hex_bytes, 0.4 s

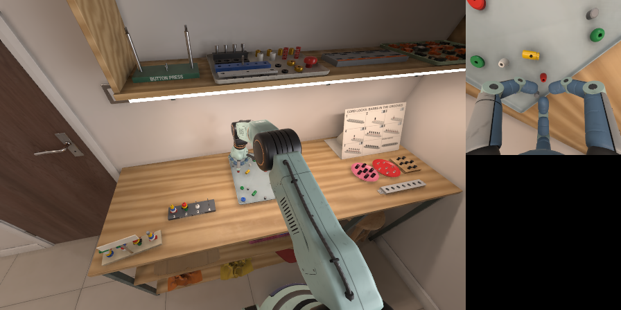R 32 719 630, -1 100 0, -90 -1 -44, 20, tips 0 -18 132, 16 9 132, -16 9 132. Base. Camera 774, 0 71 71, 100 0 0

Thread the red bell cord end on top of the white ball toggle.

8007FC85C800800800DB3800800800800800800800800800800800800
